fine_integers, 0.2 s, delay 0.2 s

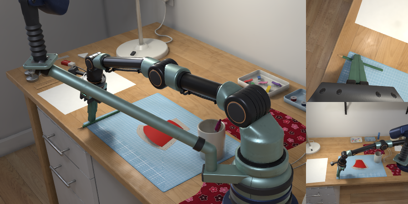R 405 532 737, 19 24 -95, 88 -47 5, 0. Camera -931 16 1578, 85 20 -49, 18 -98 -8
40536,53206,73667,-25663,-15439,-4380,0

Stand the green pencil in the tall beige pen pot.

38390,53794,73732,-25360,-16222,-3901,0
